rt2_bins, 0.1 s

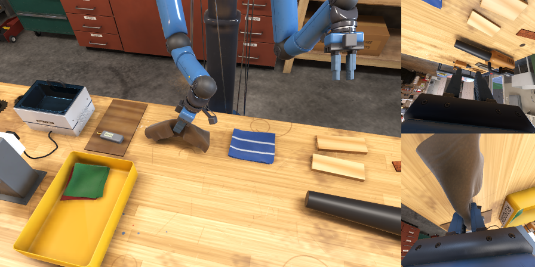R 519 -93 979, 8 -46 -88, 99 -10 14, 17. L 462 423 1224, 70 12 -71, -17 98 0, 30. Camera 1181 131 1799, -61 -13 -78, -16 99 -4

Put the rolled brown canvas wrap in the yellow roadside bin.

0 128 128 131 128 127 129 230 128 128 128 128 128 128 173
